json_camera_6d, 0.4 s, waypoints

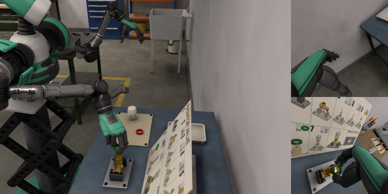R -98 179 919, 0 87 49, 57 40 -72, 29, tips 14 21 124, 23 64 125, 6 65 125, -10 43 55, -22 42 51. L -83 -330 1494, 0 88 48, -99 -5 10, 96, tips 15 12 123, 21 -106 124, 4 -106 125, -13 -107 122, -28 -104 102. Base. Camera 726, 0 -88 -48
{"right": {"position": [-0.098, 0.179, 0.919], "rotation": [0.823, -0.275, 0.497, 0.568, 0.402, -0.718], "gripper": 0.029, "thumb": [0.014, 0.021, 0.124], "index": [0.023, 0.064, 0.125], "middle": [0.006, 0.065, 0.125], "ring": [-0.010, 0.043, 0.055], "little": [-0.022, 0.042, 0.051]}, "left": {"position": [-0.083, -0.330, 1.494], "rotation": [-0.111, 0.476, -0.872, -0.994, -0.051, 0.099], "gripper": 0.096, "thumb": [0.015, 0.012, 0.123], "index": [0.021, -0.106, 0.124], "middle": [0.004, -0.106, 0.125], "ring": [-0.013, -0.107, 0.122], "little": [-0.028, -0.104, 0.102]}, "base": [0.000, 0.000, 0.000]}

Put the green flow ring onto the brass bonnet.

{"right": {"position": [-0.097, 0.189, 0.921], "rotation": [0.818, -0.280, 0.502, 0.575, 0.392, -0.718], "gripper": 0.014, "thumb": [0.016, 0.035, 0.122], "index": [0.022, 0.057, 0.123], "middle": [0.005, 0.058, 0.122], "ring": [-0.010, 0.043, 0.055], "little": [-0.022, 0.042, 0.051]}, "left": {"position": [-0.082, -0.329, 1.494], "rotation": [-0.112, 0.477, -0.872, -0.994, -0.051, 0.099], "gripper": 0.096, "thumb": [0.015, 0.012, 0.123], "index": [0.021, -0.106, 0.124], "middle": [0.004, -0.106, 0.125], "ring": [-0.013, -0.107, 0.122], "little": [-0.028, -0.104, 0.102]}, "base": [0.000, 0.000, 0.000]}
